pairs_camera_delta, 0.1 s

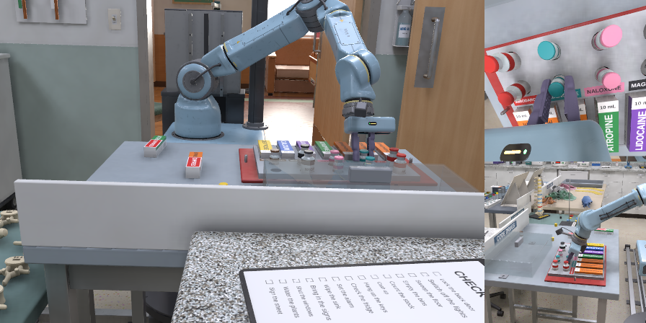R 258 -12 1027, -1 99 -12, -100 -2 -4, 20. Base. Camera 1189, 3 -95 -30

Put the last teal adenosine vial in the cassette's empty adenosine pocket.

position x=+0 y=+3 z=+1 grip=-2 | base forward=+0 left=+0 turn_left=+0.0
